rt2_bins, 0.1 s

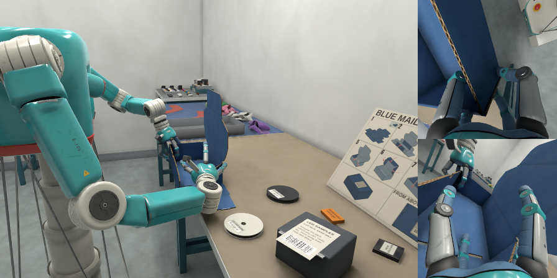R 454 -110 872, 29 96 4, 95 -29 -9, 126, tips 0 -73 123, 73 0 123, 0 75 123, -63 0 128. L 409 118 825, 30 -20 -93, -92 -33 -22, 29, tips 0 29 121, 15 0 119, 0 -14 118, -7 0 115. Base. Camera 155 -936 1229, 34 89 -29, 93 -36 0

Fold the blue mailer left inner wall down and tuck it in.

0 128 128 128 128 128 128 15 128 128 128 128 128 128 128 128 128 128 128 128 128 128 128 136 127 131 228 128 128 128 123 129 123 129 128 128 128 128 128 128 128 128
